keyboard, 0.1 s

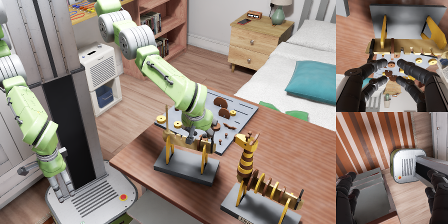R -388 764 628, -14 97 18, -61 -23 76, 126, tips 18 -74 147, 18 74 147, -18 74 147, -18 -74 147. L 93 656 739, 19 86 47, -93 -1 38, 16, tips 18 16 146, 18 -16 147, -18 -16 147, -18 16 147. Base. Camera 855, -2 62 79, 100 3 0

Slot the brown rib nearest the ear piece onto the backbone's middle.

L> d1 r8 w1
